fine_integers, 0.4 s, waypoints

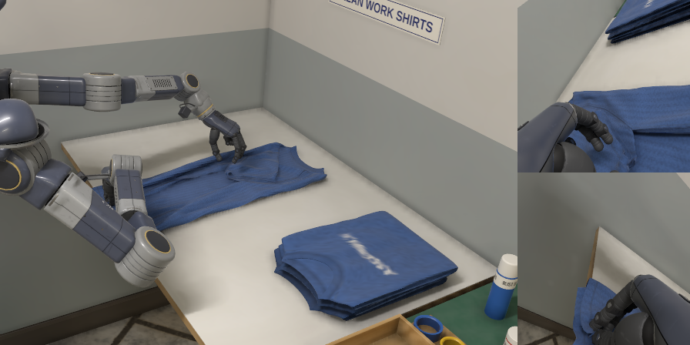R 360 71 820, 5 24 -97, 19 95 24, 0, tips 14 40 125, 24 49 125, 6 50 125, -10 43 56, -22 42 51. L 714 73 868, 7 -9 -99, -71 70 -11, 31, tips 15 -24 124, 24 -70 126, 6 -70 125, -10 -40 66, -22 -39 60. Base. Camera -120 -1306 1692, 50 73 -47, 84 -54 7
35985,7135,82011,2984,30790,3748,0,1354,3964,12467,2378,4932,12543,570,5040,12496,-1008,4252,5611,-2193,4201,5111,71417,7269,86843,-11961,28645,-1675,3117,1511,-2387,12412,2389,-7027,12550,624,-6981,12547,-966,-4015,6628,-2164,-3926,5965,0,0,0

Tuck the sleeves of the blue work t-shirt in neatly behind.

35997,7134,81963,2985,30790,3737,24,2056,7931,10223,1767,2932,11561,448,3277,11372,-1063,4202,5668,-2133,4126,5130,72312,6835,83235,-18429,25271,-366,3119,1525,-2374,12413,2393,-7033,12548,623,-6975,12550,-970,-4006,6650,-2124,-3932,5893,-4,0,0
